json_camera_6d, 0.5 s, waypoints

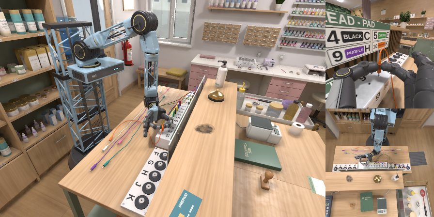R -1 100 920, 29 54 -79, -96 11 -27, 3, tips 0 -15 158, 30 95 176, 0 12 161, -30 95 176. Camera 682, 4 -85 -52
{"arm": {"position": [-0.001, 0.100, 0.920], "rotation": [0.054, -0.834, -0.549, -0.957, 0.114, -0.268], "gripper": 0.003, "thumb": [0.000, -0.015, 0.158], "index": [0.030, 0.095, 0.176], "middle": [0.000, 0.012, 0.161], "ring": [-0.030, 0.095, 0.176]}}

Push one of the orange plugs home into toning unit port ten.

{"arm": {"position": [0.001, 0.109, 0.921], "rotation": [0.053, -0.832, -0.552, -0.957, 0.116, -0.267], "gripper": 0.000, "thumb": [0.000, 0.001, 0.148], "index": [0.030, 0.095, 0.176], "middle": [0.000, -0.013, 0.143], "ring": [-0.030, 0.095, 0.176]}}
